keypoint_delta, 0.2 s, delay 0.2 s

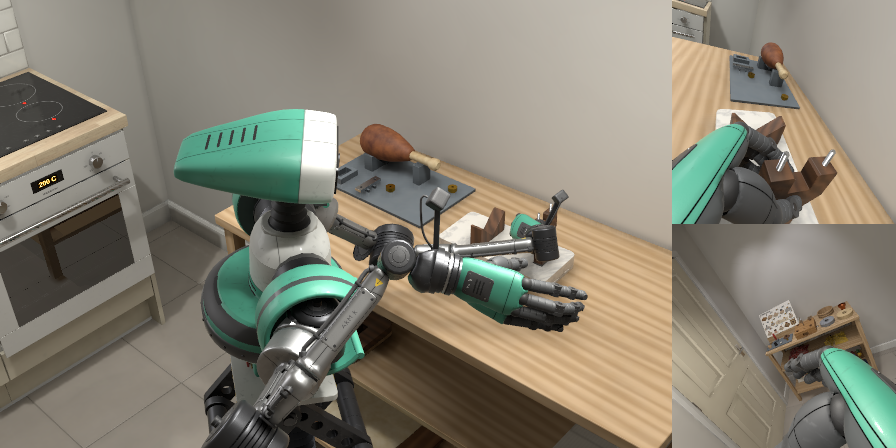R 255 791 998, 81 38 45, 51 -8 -86, 96, tips 15 -12 123, 21 106 124, 4 106 125, -13 107 122, -28 104 102. L 409 1194 1703, 55 57 60, 74 0 -68, 19, tips 15 -29 124, 20 -63 125, 4 -62 125, -13 -62 121, -28 -59 109. Base. Camera 1325, -3 56 83, 100 6 0

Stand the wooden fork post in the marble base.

R500500500 L505499498485503512507501492t502482494i501508498m500506498r500501499l500500500 B500500500
